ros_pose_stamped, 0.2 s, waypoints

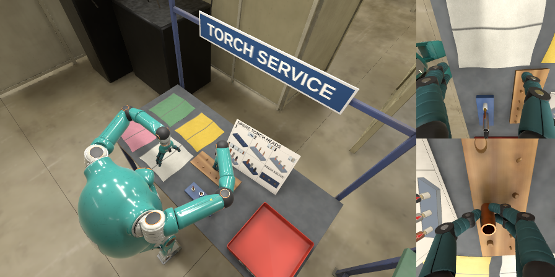R 546 -146 901, 0 0 -100, -100 1 0, 15, tips 0 -16 144, 12 13 145, -12 20 147. L 341 94 988, -1 -1 -100, 100 -10 -1, 126, tips 0 75 145, 12 -74 147, -12 -74 147. Base. Camera 6 -566 2166, 41 41 -82, 70 -71 0
right_pose: {position: {x: 0.5465, y: -0.1460, z: 0.9009}, orientation: {x: -0.704, y: 0.710, z: -0.001, w: 0.001}}
right_gripper: {position: 0.0153}
right_thumb: {thumb_x: 0.0000, thumb_y: -0.0157, thumb_z: 0.1445}
right_index: {index_x: 0.0115, index_y: 0.0131, index_z: 0.1449}
right_middle: {middle_x: -0.0115, middle_y: 0.0202, middle_z: 0.1468}
left_pose: {position: {x: 0.3410, y: 0.0944, z: 0.9880}, orientation: {x: -0.741, y: -0.672, z: 0.008, w: 0.002}}
left_gripper: {position: 0.1261}
left_thumb: {thumb_x: 0.0000, thumb_y: 0.0751, thumb_z: 0.1455}
left_index: {index_x: 0.0115, index_y: -0.0740, index_z: 0.1466}
left_middle: {middle_x: -0.0115, middle_y: -0.0740, middle_z: 0.1466}
base: {forward: 0.0000, left: 0.0000, turn_left: 0.000}

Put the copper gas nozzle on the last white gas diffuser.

right_pose: {position: {x: 0.5464, y: -0.1459, z: 0.9011}, orientation: {x: -0.704, y: 0.710, z: -0.001, w: 0.001}}
right_gripper: {position: 0.0004}
right_thumb: {thumb_x: 0.0000, thumb_y: -0.0069, thumb_z: 0.1414}
right_index: {index_x: 0.0115, index_y: 0.0104, index_z: 0.1443}
right_middle: {middle_x: -0.0115, middle_y: 0.0091, middle_z: 0.1437}
left_pose: {position: {x: 0.3409, y: 0.0944, z: 0.9882}, orientation: {x: -0.741, y: -0.672, z: 0.008, w: 0.002}}
base: {forward: -0.0002, left: 0.0000, turn_left: 0.000}
